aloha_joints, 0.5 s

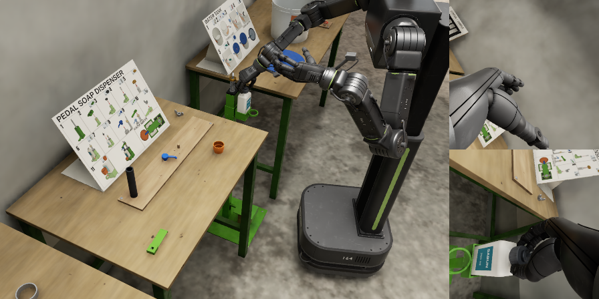R joints 54 30 -83 87 24 -53 36, 565 -95 909, 14 -25 -96, 84 54 -2, 25, tips 12 20 105, 20 58 105, 5 58 105, -8 34 49, -18 34 44. L joints -2 31 48 130 85 -54 70, 429 366 1350, 55 -82 16, -83 -56 -6, 81, tips 13 10 103, 18 -89 104, 3 -89 105, -11 -90 102, -24 -88 86. Torso joints 868. Base. Camera 512 1450 1934, 6 -74 -67, -99 -11 3
[-0.029, 0.546, 0.831, 2.269, 1.487, -0.935, 1.216, 1.00, 0.013, 0.010, 0.103, 0.018, -0.089, 0.104, 0.003, -0.089, 0.105, -0.011, -0.090, 0.102, -0.024, -0.088, 0.086, 0.935, 0.529, -1.450, 1.522, 0.419, -0.933, 0.624, 0.32, 0.012, 0.020, 0.105, 0.020, 0.058, 0.105, 0.005, 0.058, 0.105, -0.008, 0.034, 0.049, -0.018, 0.034, 0.044, 0.868, 0.000, 0.000, 0.000]

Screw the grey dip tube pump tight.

[-0.028, 0.547, 0.832, 2.270, 1.487, -0.935, 1.219, 1.00, 0.013, 0.010, 0.103, 0.018, -0.089, 0.104, 0.003, -0.089, 0.105, -0.011, -0.090, 0.102, -0.024, -0.088, 0.086, 0.892, 0.412, -1.386, 1.469, 0.263, -1.251, 0.977, 0.14, 0.015, 0.042, 0.098, 0.018, 0.047, 0.102, 0.004, 0.049, 0.102, -0.009, 0.035, 0.048, -0.018, 0.035, 0.043, 0.867, 0.000, 0.000, 0.000]
